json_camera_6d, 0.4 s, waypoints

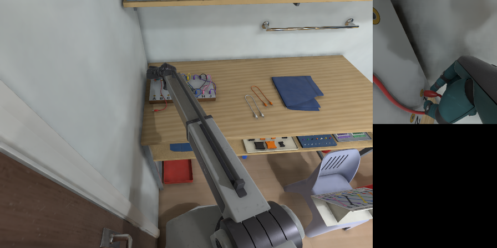R -197 -295 1120, 5 -11 99, -99 -10 4, 2, tips 16 33 121, 17 65 123, 7 34 78, -8 30 70, -18 31 62. Base. Head -5 53. Camera 1606, 0 -60 -80
{"arm": {"position": [-0.197, -0.295, 1.120], "rotation": [-0.092, 0.989, 0.116, -0.994, -0.097, 0.042], "gripper": 0.002, "thumb": [0.016, 0.033, 0.121], "index": [0.017, 0.065, 0.123], "middle": [0.007, 0.034, 0.078], "ring": [-0.008, 0.030, 0.070], "little": [-0.018, 0.031, 0.062]}, "base": [0.000, 0.000, 0.000], "head": [-0.081, 0.929]}

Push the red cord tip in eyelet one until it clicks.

{"arm": {"position": [-0.199, -0.298, 1.114], "rotation": [-0.085, 0.988, 0.131, -0.994, -0.093, 0.057], "gripper": 0.004, "thumb": [0.015, 0.031, 0.122], "index": [0.015, 0.065, 0.122], "middle": [0.006, 0.036, 0.086], "ring": [-0.008, 0.030, 0.076], "little": [-0.017, 0.031, 0.070]}, "base": [0.000, 0.000, 0.000], "head": [-0.081, 0.929]}
